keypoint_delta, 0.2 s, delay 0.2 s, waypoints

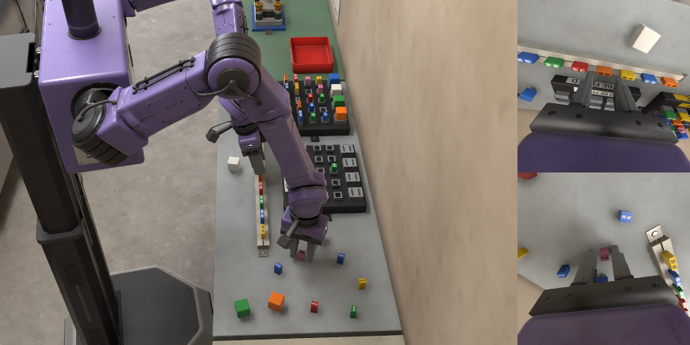R 92 1101 863, 0 100 0, -93 0 36, 30. L -6 1057 1116, 22 97 1, -3 0 100, 38. Base. Camera 1987, -1 70 72, 100 1 0

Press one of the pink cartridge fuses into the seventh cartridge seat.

R500500500473500510527500489 L500500500500500495500500504 B500500500
